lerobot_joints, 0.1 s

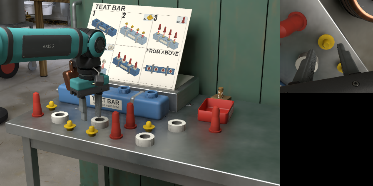R joints 0 -17 117 0 80 -72, 481 -1 69, 0 0 -100, -95 31 0, 40. Camera -518 -839 583, 79 52 -32, 55 -84 -1
{"j1.pos": 0.2, "j2.pos": -16.8, "j3.pos": 116.6, "j4.pos": 0.1, "j5.pos": 80.3, "j6.pos": -71.9, "grip.pos": 37}

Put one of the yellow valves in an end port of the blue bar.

{"j1.pos": 0.2, "j2.pos": -16.7, "j3.pos": 117.7, "j4.pos": 0.1, "j5.pos": 79.0, "j6.pos": -71.8, "grip.pos": 37}
